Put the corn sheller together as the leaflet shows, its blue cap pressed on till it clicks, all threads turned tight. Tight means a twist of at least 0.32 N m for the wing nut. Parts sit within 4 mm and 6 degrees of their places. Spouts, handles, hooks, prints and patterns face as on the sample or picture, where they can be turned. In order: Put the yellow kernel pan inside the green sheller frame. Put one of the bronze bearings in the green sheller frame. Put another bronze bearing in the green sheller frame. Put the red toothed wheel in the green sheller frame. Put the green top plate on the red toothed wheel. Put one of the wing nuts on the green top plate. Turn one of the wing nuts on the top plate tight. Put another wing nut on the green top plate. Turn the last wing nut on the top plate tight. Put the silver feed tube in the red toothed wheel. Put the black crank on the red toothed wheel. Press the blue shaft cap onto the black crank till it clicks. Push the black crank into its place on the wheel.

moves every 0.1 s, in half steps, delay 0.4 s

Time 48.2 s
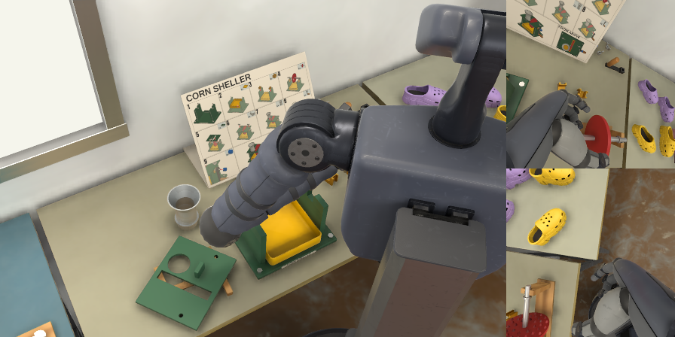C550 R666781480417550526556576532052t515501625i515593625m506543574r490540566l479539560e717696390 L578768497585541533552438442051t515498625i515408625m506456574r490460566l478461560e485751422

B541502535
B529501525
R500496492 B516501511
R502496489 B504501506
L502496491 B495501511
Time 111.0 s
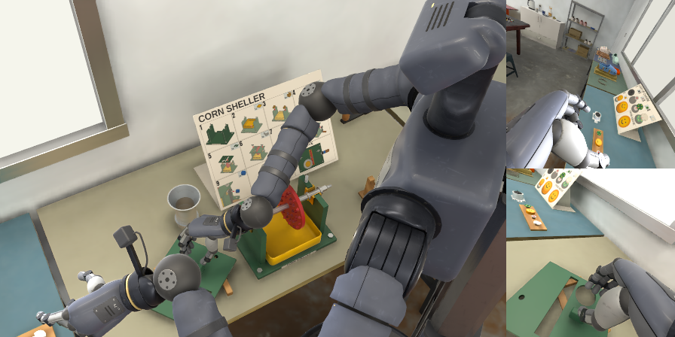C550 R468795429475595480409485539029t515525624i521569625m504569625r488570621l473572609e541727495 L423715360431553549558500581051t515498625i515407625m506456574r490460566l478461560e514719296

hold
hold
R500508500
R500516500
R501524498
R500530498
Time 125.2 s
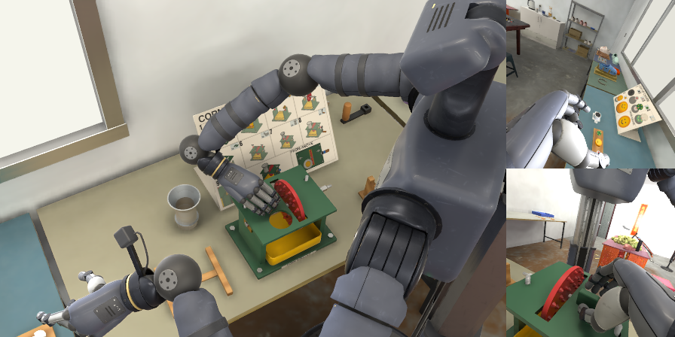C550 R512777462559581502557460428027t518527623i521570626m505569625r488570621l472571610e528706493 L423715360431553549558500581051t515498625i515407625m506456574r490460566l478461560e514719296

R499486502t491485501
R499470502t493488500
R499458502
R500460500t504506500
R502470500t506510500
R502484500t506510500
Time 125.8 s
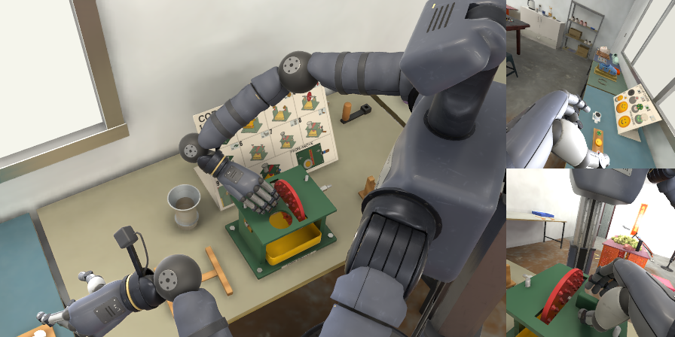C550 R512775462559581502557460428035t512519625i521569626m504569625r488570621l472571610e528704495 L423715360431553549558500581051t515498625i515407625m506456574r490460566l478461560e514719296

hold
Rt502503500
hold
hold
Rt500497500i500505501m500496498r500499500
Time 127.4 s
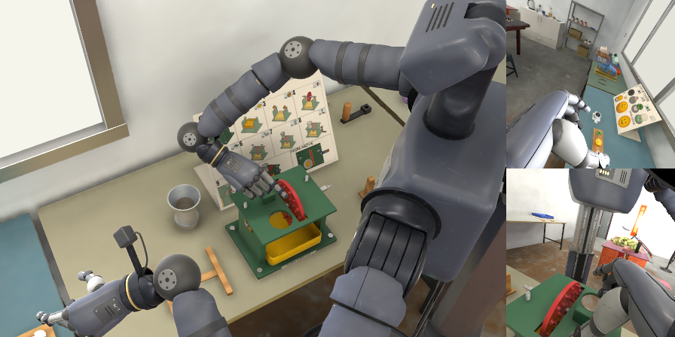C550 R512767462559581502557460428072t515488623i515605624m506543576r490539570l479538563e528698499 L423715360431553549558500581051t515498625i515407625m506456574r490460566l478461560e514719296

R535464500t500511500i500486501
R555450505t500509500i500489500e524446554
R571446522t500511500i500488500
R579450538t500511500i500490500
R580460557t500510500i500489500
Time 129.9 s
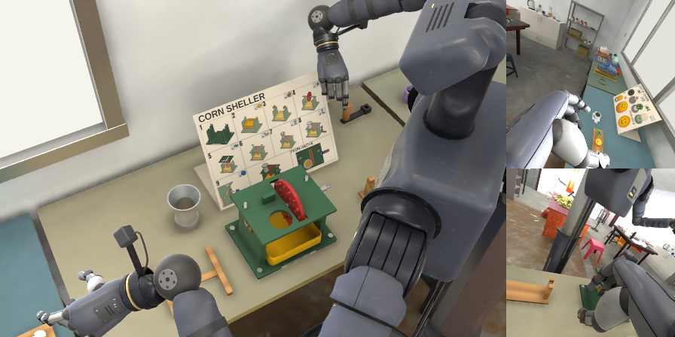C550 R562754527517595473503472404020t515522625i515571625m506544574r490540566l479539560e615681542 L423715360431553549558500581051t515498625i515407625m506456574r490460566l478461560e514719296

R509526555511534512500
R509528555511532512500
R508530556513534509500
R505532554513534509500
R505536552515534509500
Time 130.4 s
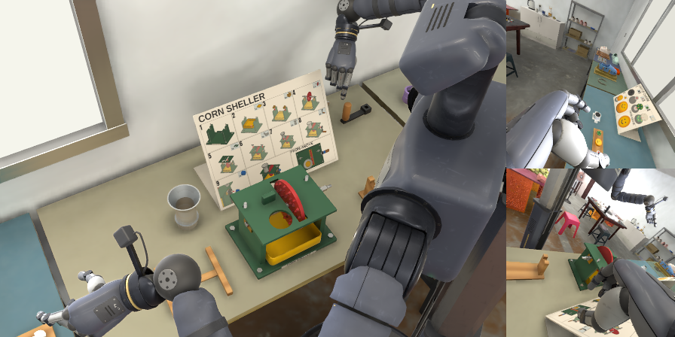C550 R566760543498597478474478406020t515522625i515571625m506544574r490540566l479539560e626682539 L423715361431553549558500581051t515498625i515407625m506456574r490460566l478461560e514719296

R503538553514534507500
R500540551514534507500
R498546550516534506500
R496550550516534504500
R493554549516534504500
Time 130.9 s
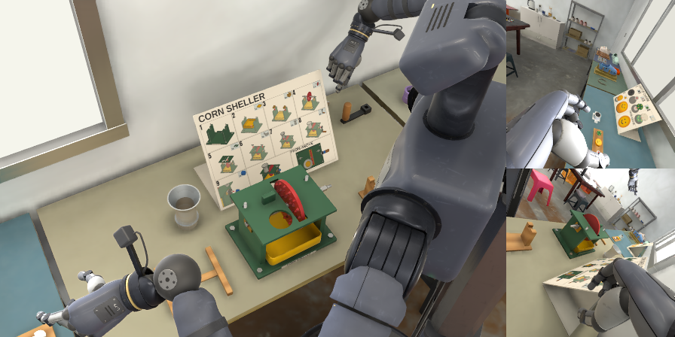C550 R567769559484598492447485417020t515522625i515571625m506544574r490540566l479539560e629683538 L423715360431553549558500581051t515498625i515407625m506456574r490460566l478461560e514719296

R493558549515534502500
R491564547517534502500
R486572545517534502500
R485578541515532501500
R482576537514528499500
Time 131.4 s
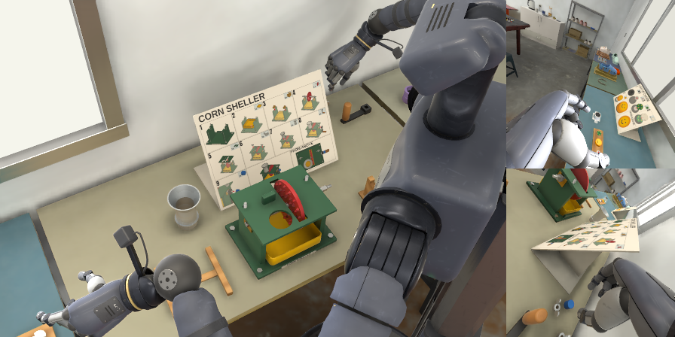C550 R566784575480597514421492439020t515522625i515571625m506544574r490540566l479539560e624686539 L423715360431553549558500581051t515498625i515407625m506456574r490460566l478461560e514719296

R486560526512520499500
R491540513508514500500
R495520505
hold
R498500499500500500500
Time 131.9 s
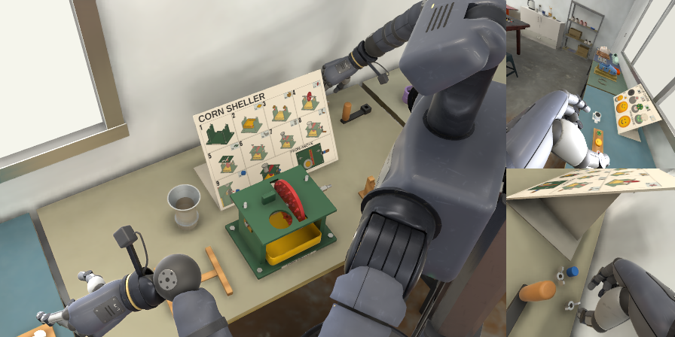C550 R563802587486594530407498462020t515522625i515571625m506544574r490540566l479539560e614695541 L423715360431553549558500581051t515498625i515407625m506456574r490460566l478461560e514719296

hold
hold
R498508500
R497518503
R497528505502498500500
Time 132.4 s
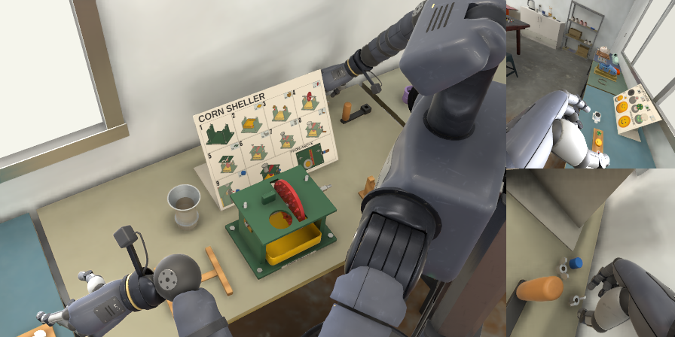C550 R562807589488593534405500468020t515522625i515571625m506544574r490540566l479539560e611699540 L423715360431553549558500581051t515498625i515407625m506456574r490460566l478461560e514719296

R496534507t500504500i500498500
R498532507t500513500i500489500
R499526504t500513500i500488500
R500514502t500508500i501488500
Rt501504499i501496499r500500499l500500499
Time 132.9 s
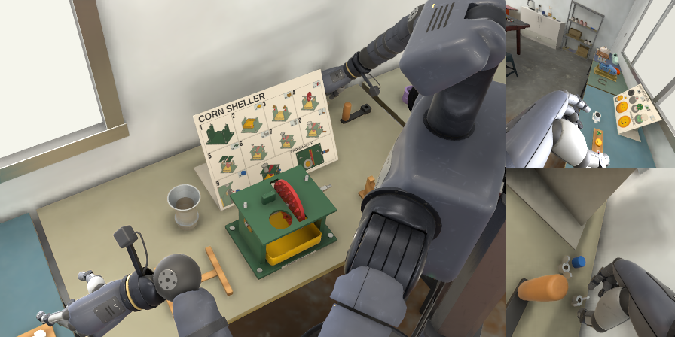C550 R561812590488593535405500468020t515522625i515571625m506544574r490540566l479539560e607706539 L423715360431553549558500581051t515498625i515407625m506456574r490460566l478461560e514719296

R500504502t501508497i501492497m500500497r500500497l500500498
Rt502512496i502490496l501500497
Rm500500497r500500497
Rt501512497i502489497m500500497r500500497l501501497
R500502500t501511497m500500497r500500497
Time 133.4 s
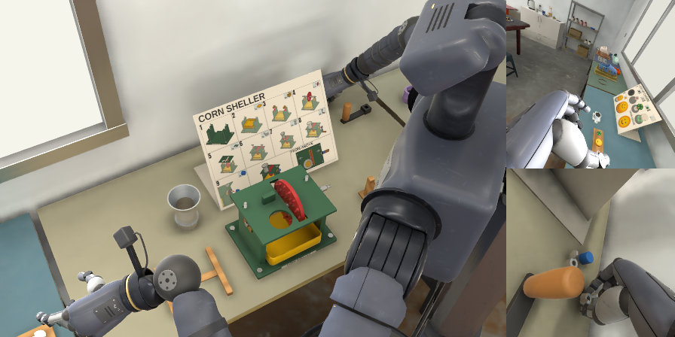C550 R561816591488593535405500468006t515532625i515562626m506544574r490540566l479539560e604710538 L423715360431553549558500581051t515498625i515407625m506456574r490460566l478461560e514719296

R500492500m500500497r500500497l500500498
R502480500m500500497r500500497l500500498
R504462499t501507498i501492497m500500497l500500498
R505448495502498500500t500504499i500495498m500500497r500501498l500501498
R508434482502490500500
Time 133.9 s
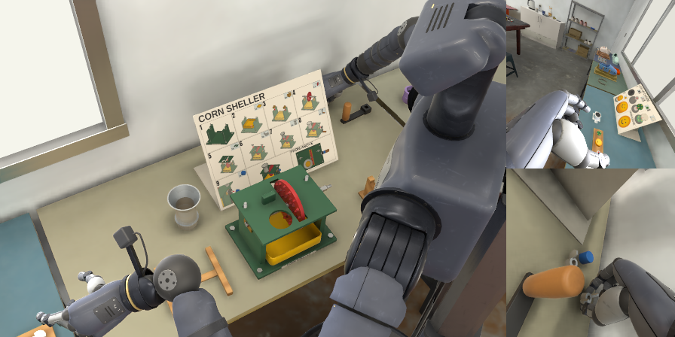C550 R561816591488593535405500468004t515534624i516562626m506544569r490540561l479540555e604710538 L423715360431553549558500581051t515498625i515407625m506456574r490460566l478461560e514719296

R513424468500480500500m500501500r499502500l500501500
R516418455498472500500t501506499i501494499m500500501l500500501
R518416446498466500500t500507498i501493498
R516422440498464500500t500508498i501491498m500500499
R515428437498464500500t501509497i502490497r500501499l500501499
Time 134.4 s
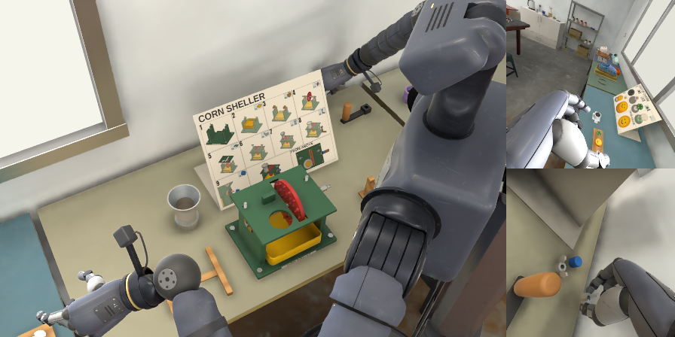C550 R562805589487593536406501465005t515533624i515562625m506544565r490541558l479541552e613698541 L423715361431553549558500581051t515498625i515407625m506456574r490460566l478461560e514719296

R513434435498464500500t501510497i502489497m500501498r500501498l500501498
R511442436498462499500t501511496i502488496
R509448436500462498500m500500499r500500498
R509454434500464500500t501510497m500500499
R506458433498464500500
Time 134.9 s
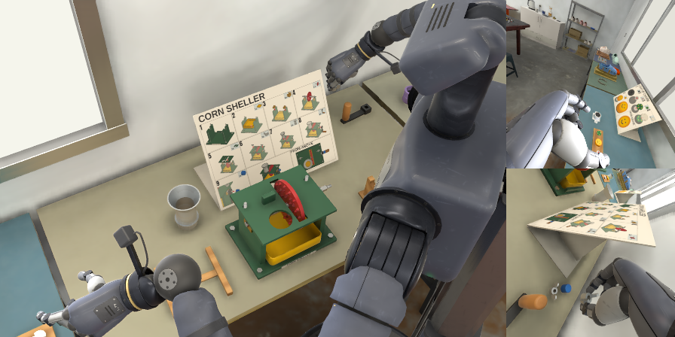C550 R566783574477592530421500438004t515534624i515562625m507544565r490542558l478541553e633683536 L423715360431553549558500581051t515498625i515407625m506456574r490460566l478461560e514719296

R504462433498462499500
R502466434498462499500
R500468432498464500500
R498472433498464500500t501509497i501491497
R498474433500464500500t501508498i501492498
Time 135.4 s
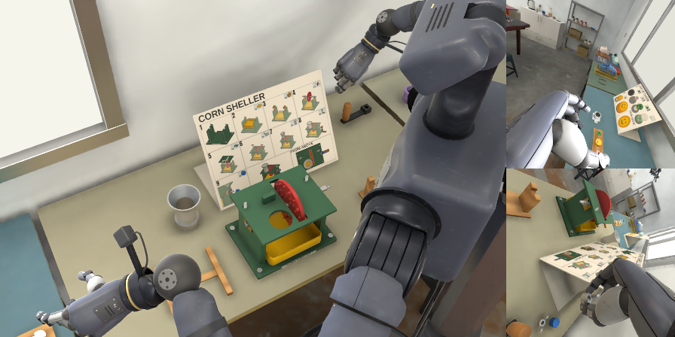C550 R568768554467592519450501413004t515534624i516561625m507545563r490543556l478542551e646678529 L423715360431553549558500581051t515498625i515407625m506456574r490460566l478461560e514719296

R495476431500464500500t501505499i501495499e502504500
R494478432498464499500m500500502r500500501l501499501e497508503
R492482432498464499500t501505499m500499503r500499502l501499502
R492486432500462500500
R487486431500462500500
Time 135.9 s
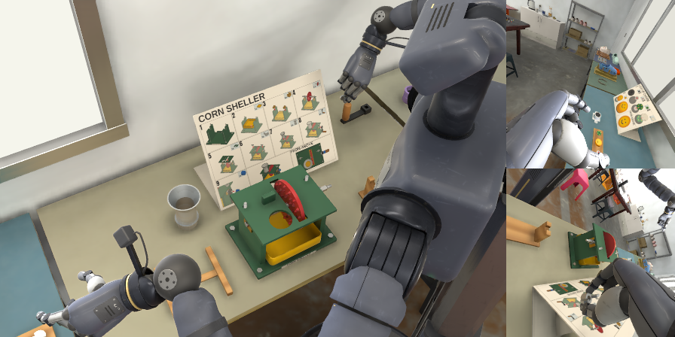C550 R568761537463593508480501402005t515534624i516561625m507545563r490543556l478542551e648677528 L423715360431553549558500581051t515498625i515407625m506456574r490460566l478461560e514719296

R485488432498464500500
R483490430498464500500
R480494429500464500500
R476498426500466500500m500500501r500500501l500500501
R470500421500472500500
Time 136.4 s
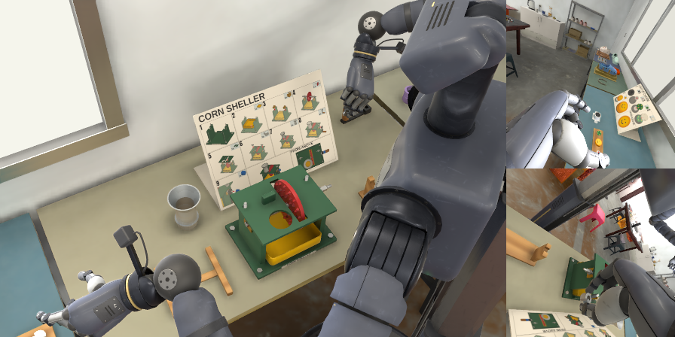C550 R565756517463593495515501401005t515533624i516562626m507544566r490542558l478541553e645678529 L423715361431553549558500581051t515498625i515407625m506456574r490460566l478461560e514719296

R461508415500482498500
R452518415500492500500
R443532426498498500500i500494498
R435544444498500500500t500507498i500493498
R437556470t501508498i501492498m500500499r500500499l501500499
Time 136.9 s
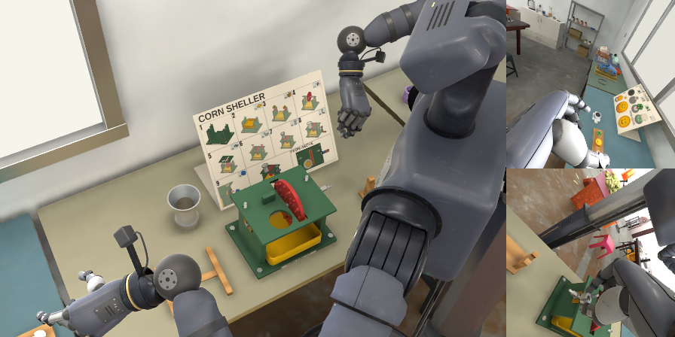C550 R559754496467593484546501411005t516533624i516562626m507544566r490542559l478541554e633681536 L423715360431553549558500581051t515498625i515407625m506456574r490460566l478461560e514719296

R447562494t501509497i502491497m500501498r500501498l501501498e429526505
R463552507t501510497i502489497
R478532510t501511496m500501498r500501498l500501498
R491516506t501509497i501491497m500500498
Rt500505499i500494498
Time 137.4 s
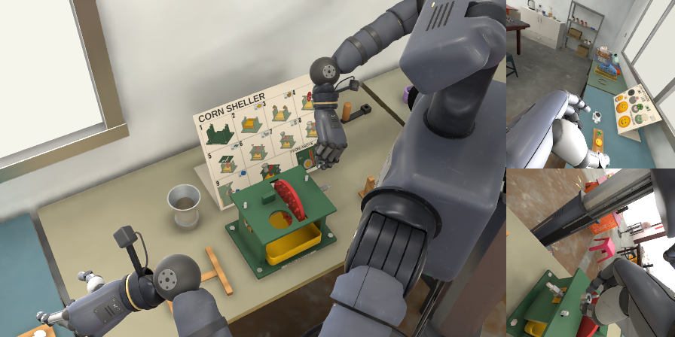C550 R542766479468593482549500413004t515533624i516562625m507544566r490542559l478541553e604691543 L422715360431553549558500581051t515498625i515407625m506456574r490460566l478461560e514719296

Rt500504499i500495498m500500501l500499501
Rm500500502r500499502
Rm500499503l501499502
R502506501500500498500
R503512503497500497500
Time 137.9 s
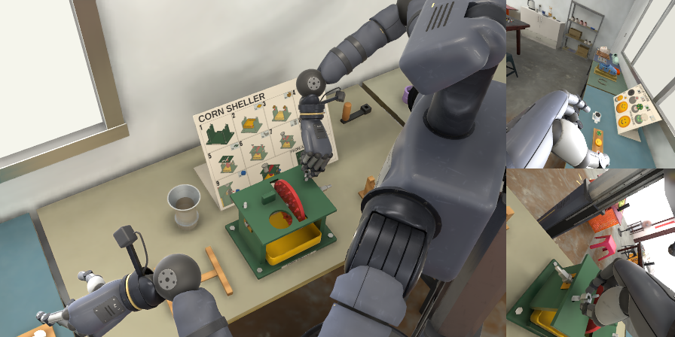C550 R538773480468593482549500413004t516534624i516561625m507545563r490543557l478542551e600693542 L423715360431553549558500581051t515498625i515407625m506456574r490460566l478461560e514719296

R500516502497500497500
R500518500
R500518500500500498500
R500514500
Rt500506499r500500501l500500501
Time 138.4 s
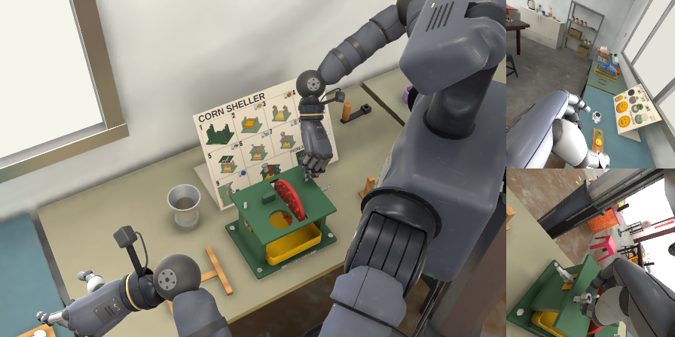C550 R538774481469593481549499413005t515533624i515562625m507544566r490542559l479541553e600694542 L423715360431553549558500581051t515498625i515407625m506456574r490460566l478461560e514719296

R500504498t500507498i501494498
Rt500509498i501493499m500501499r500500499l500500499
Rt500510497i501492498m500501498r500501498l500501498
Rt500509497i501493498r500500498
Rt500503499i500497499m500499500r500500501l500500501
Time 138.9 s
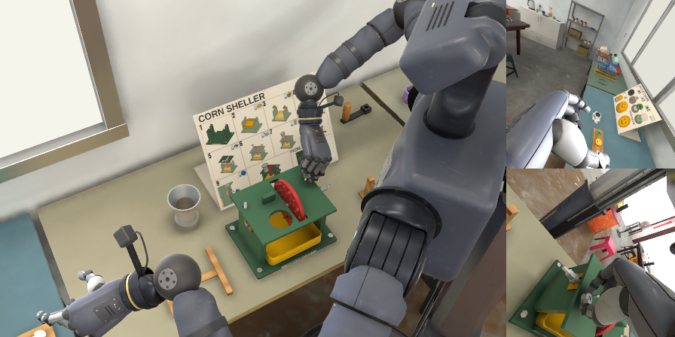C550 R538778481470593480549497413005t516533624i515561625m507544566r490542559l479541553e599696542 L423715361431553549558500581051t515498625i515407625m506456574r490460566l478461560e514719296

Rt500499500i500501500m500499501
Rt500498500i500502500
Rt500497500i500503500m500500501
Rt500496500i500504500
Rt500490500i500509500m500500502r500500502l501499502
Rt500492500m500501504r500500503l501498503
Rm499500506r499500503
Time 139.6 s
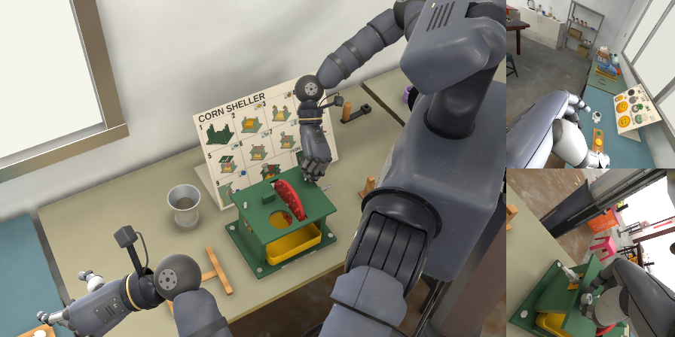C550 R538778481470593480549497413007t515531624i516562625m507544565r490542559l478541554e598696542 L423715360431553549558500581051t515498625i515407625m506456574r490460566l478461560e514719296

Rm499500506l500499503
Rr500500502
R500498498503500495500m500500502r500500502
R499496496508500490500i499500500m500500501l500500502
R499494494512498483500m500500501r500499501
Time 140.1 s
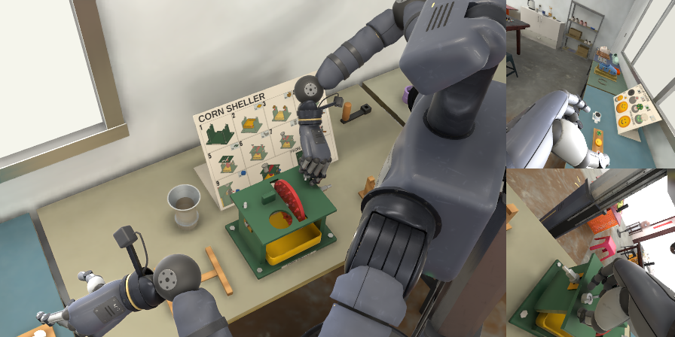C550 R538778481470593480549497413021t515522624i516571625m507544569r490542562l479539556e598696542 L423715360431553549558500581051t515498625i515407625m506456574r490460566l478461560e514719296

R497492495515500476500r500499501
R496492493519500475500
R498492490519500475500r500499501
R498492492515500478500
R499494496510500483500
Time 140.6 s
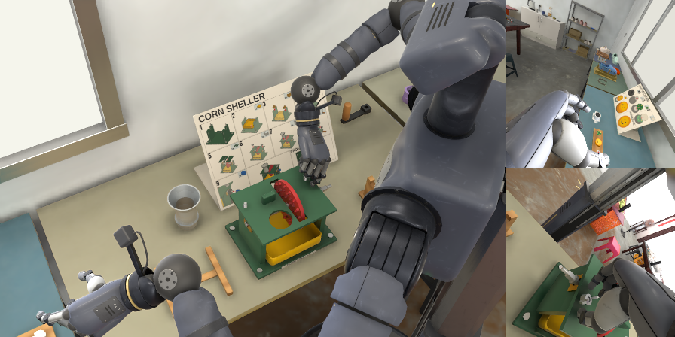C550 R538778480477596485549498413021t515521624i515572625m506543574r490542564l478539559e594696542 L423715360431553549558500581051t515498625i515407625m506456574r490460566l478461560e514719296

R500498498506500490500
hold
hold
R530500495
R554500485
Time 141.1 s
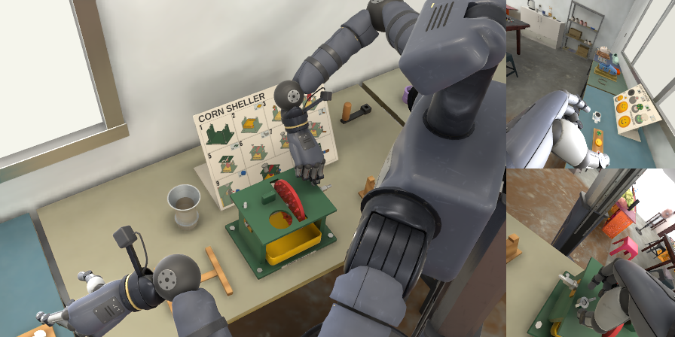C550 R538776479499600500549500413021t515521624i515572625m506543574r490540566l478539560e581695540 L422715360431553549558500581051t515498625i515407625m506456574r490460566l478461560e514719296

R544500471
R521500460t504505500
R493500456t503507500
R472500462t501509499e454506489
R458500479e456502488
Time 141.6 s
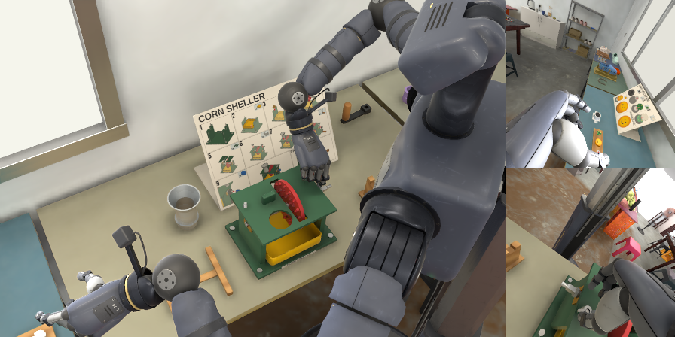C550 R544776477499600501549501413027t512516624i515572625m506543574r490540566l478539560e585695541 L422715361431553549558500581051t515498625i515407625m506456574r490460566l478461560e514719296

R453500501t497506499
R460500522t496502500
R474502537t495499500
R492502543t495496501
R511502545t496493501
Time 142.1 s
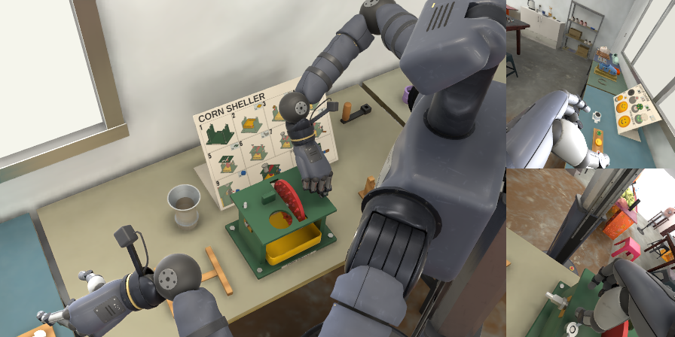C550 R541776469500600501549500413020t519523624i515572625m506543574r490540566l478539560e577696539 L423715360431553549558500581051t515498625i515407625m506456574r490460566l478461560e514719296

R528502532t498491501
R541502517t501490501
R545502497t504492501
R542502479t507495501
R528500464t508499501
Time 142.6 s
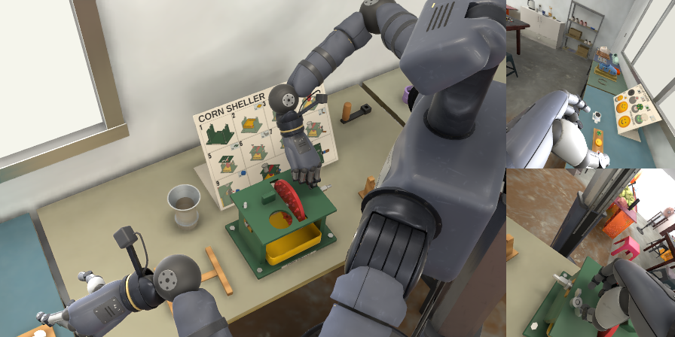C550 R537776477500600500549500413014t512529623i515572625m506543574r490540566l478539560e579695539 L423715360431553549558500581051t515498625i515407625m506456574r490460566l478461560e514719296

R510500456t508504501
R488500458t506508500
R469500466t503512500
R457500484t498512499
R455500503t495511499e467496492
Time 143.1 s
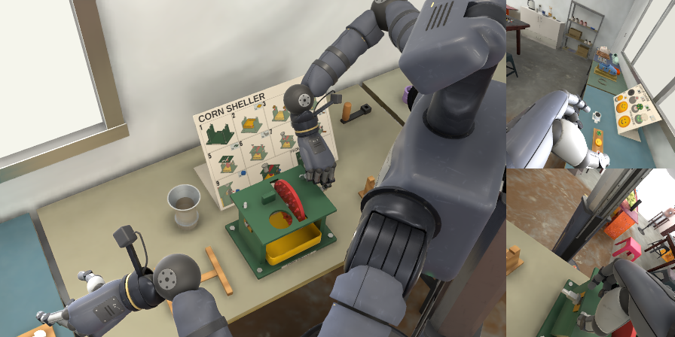C550 R545776475499600501549501413031t512512625i515572625m506543574r490540566l478539560e585695541 L423715361431553549558500581051t515498625i515407625m506456574r490460566l478461560e514719296

R463500524t492507499
R475502539t491501499
R496502544t492496500
R517502543t493492501
R532502529t497489502
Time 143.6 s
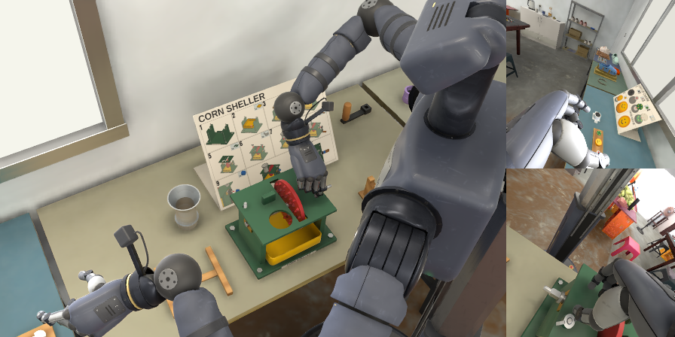C550 R538776471500600501549500413016t522527624i515572625m506543574r490540566l478539560e575696538 L423715360431553549558500581051t515498625i515407625m506456574r490460566l478461560e514719296

R543502514t500487502
R544502493t504486502
R538504478500500498500t510488502
R525504467t514494502
R509506461t518501502
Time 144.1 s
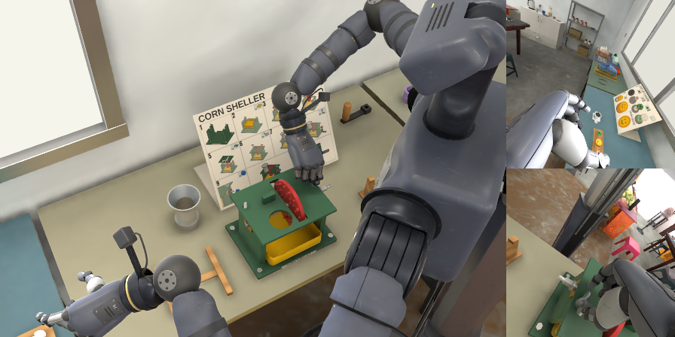C550 R539776479500600500549500413012t508531622i515572625m506543574r490540566l478539560e581695540 L423715360431553549558500581051t515498625i515407625m506456574r490460566l478461560e514719296

R489506464t517508501
R472506472t514516500
R462506489t508521499
R461506508t502524499
R471508526t495523498
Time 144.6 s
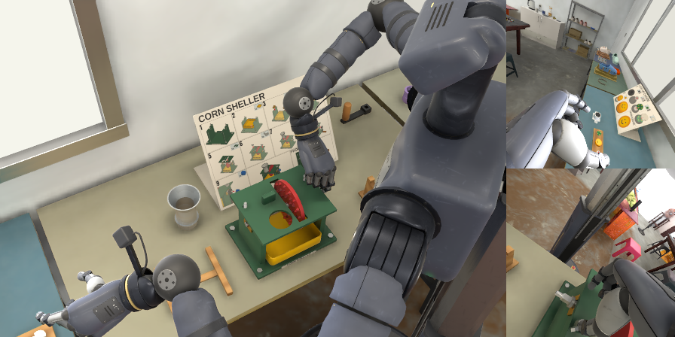C550 R544776472499600501550501413038t509505624i515572625m506543574r490540566l478539560e582696540 L423715361431553549558500581051t515498625i515407625m506456574r490460566l478461560e514719296

R487508538t492518498
R506508540t490512499
R523508536t489504500
R538506522t492497502
R547506505t496491503
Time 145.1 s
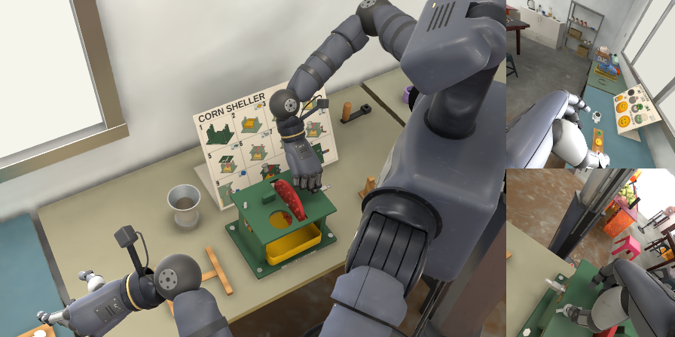C550 R536776473500600501549501413021t530521624i515572625m506543574r490540566l478539560e576697538 L423715360431553549558500581051t515498625i515407625m506456574r490460566l478461560e514719296

R546506487t503489503
R538508472t509490503e504500501
R522508464t514496502
R505508460t518503501
R485508465t519510500
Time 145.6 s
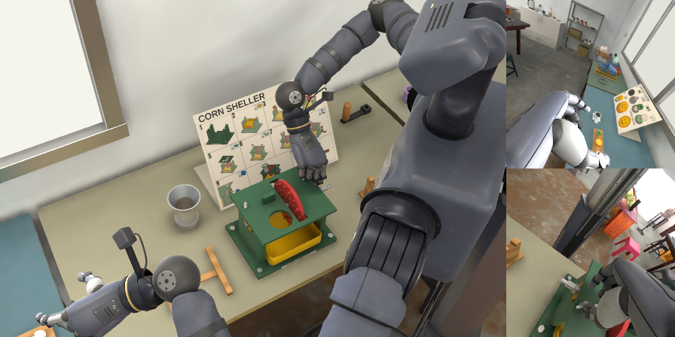C550 R541776479499600500549501413011t505532622i515572625m506543574r490540566l478539560e584695541 L422715360431553549558500581051t515498625i515407625m506456574r490460566l478461560e514719296

R471508474t515518499
R466508494t509523498
R466510512t502525498
R476510529t496524497
R491510539t493518498
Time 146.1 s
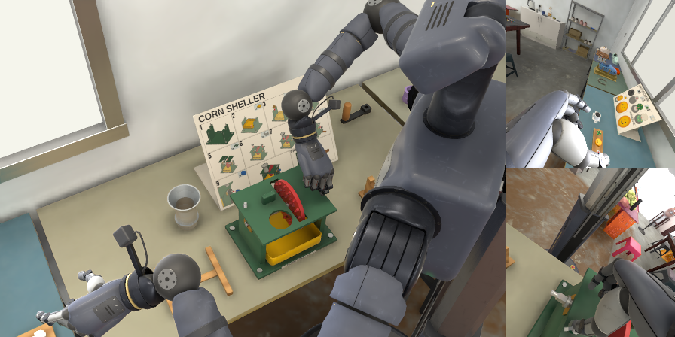C550 R541776470498600501549502413038t519505625i515572625m506543574r490540566l478539560e577696539 L423715361431553549558500581051t515498625i515407625m506456574r490460566l478461560e514719296

R511510538t491511499
R526508531t492502500
R530508515t494496502
R525508502t498491502
R518508500t502489503
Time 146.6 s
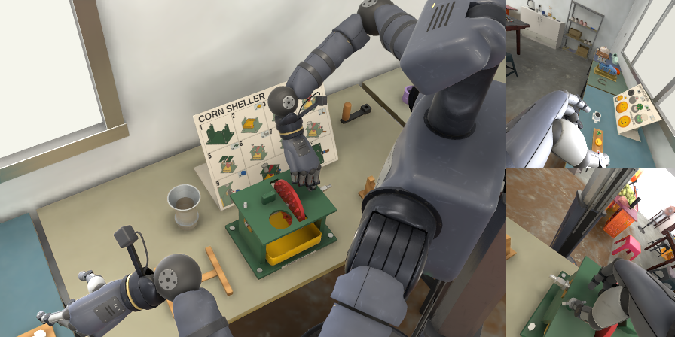C550 R536776476500600501549501413012t526531622i515572625m506543574r490540566l478539560e577696539 L423715360431553549558500581051t515498625i515407625m506456574r490460566l478461560e514719296

Rt505489503
Rt507488503
Rt509487503
R503508505t511486503
R502506501t512484503
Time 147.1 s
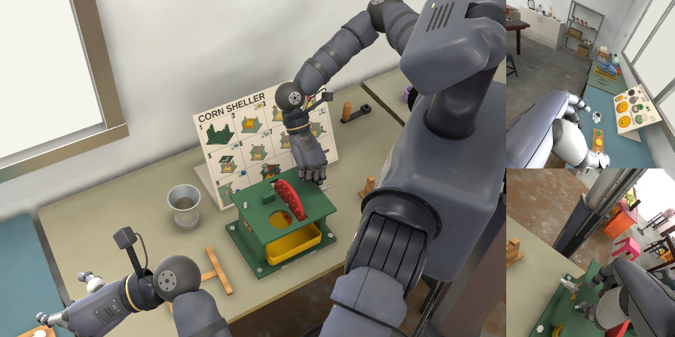C550 R540776478499600500549500413011t509532622i515572625m506543574r490540566l478539560e582696540 L423715360431553549558500581051t515498625i515407625m506456574r490460566l478461560e514719296

R501504496t513483503
R501500494t513483502
R501498494t512484502
R500498498t511486501
hold
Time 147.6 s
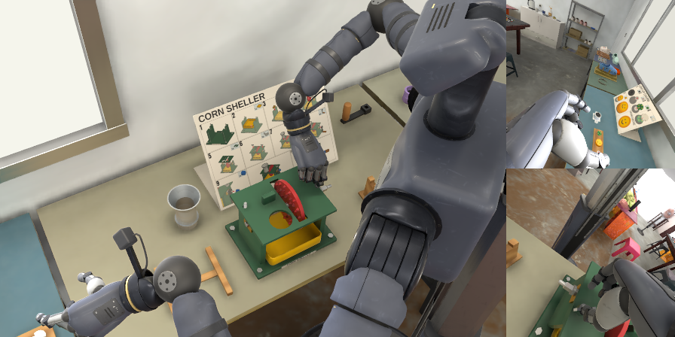C550 R540776477499600500550500413015t510528623i515572625m506543574r490540566l478539560e582696540 L423715360431553549558500581051t515498625i515407625m506456574r490460566l478461560e514719296

R502494501t503498500
R502486500t497504500
R498482507t496508500
R496482516t493510499
R494490518
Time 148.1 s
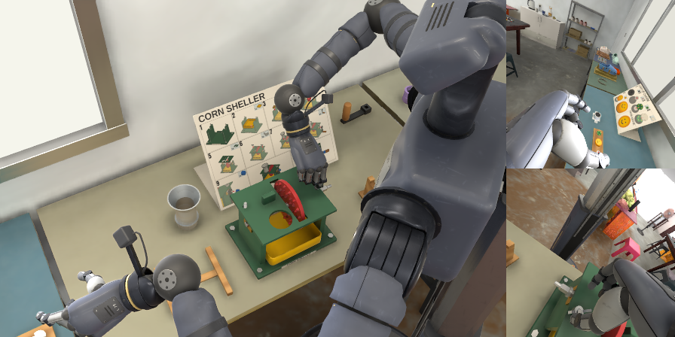C550 R540775475500600500549500413032t523510625i515572625m506543574r490540566l478539560e581696540 L423715361431553549558500581051t515498625i515407625m506456574r490460566l478461560e514719296

R494498516t496505499
R497508511
R499516502t499501500
R501522498e491502498
R502524500
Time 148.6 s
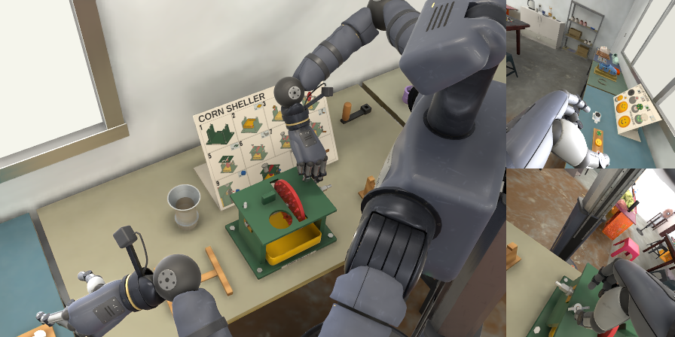C550 R539771478500600500549500413024t517519625i515572625m506543574r490540566l478539560e582694540 L423715360431553549558500581051t515498625i515407625m506456574r490460566l478461560e514719296

R500522500
R500518500
hold
R500502500
hold
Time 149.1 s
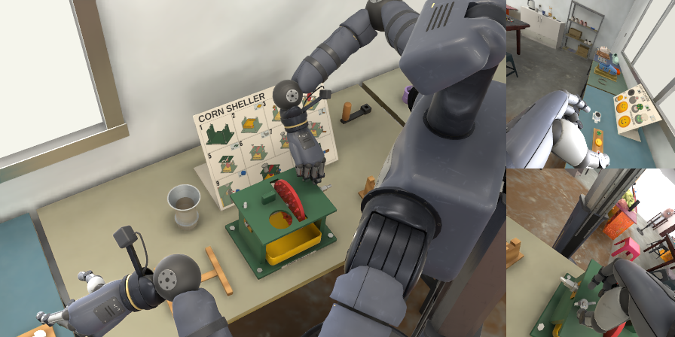C550 R539776479500600500549500413022t515521624i515572625m506543574r490540566l478539560e581695540 L423715360431553549558500581051t515498625i515407625m506456574r490460566l478461560e514719296

hold
R522496497
R539494492
R537496483
R527498475
R513500470t504505499
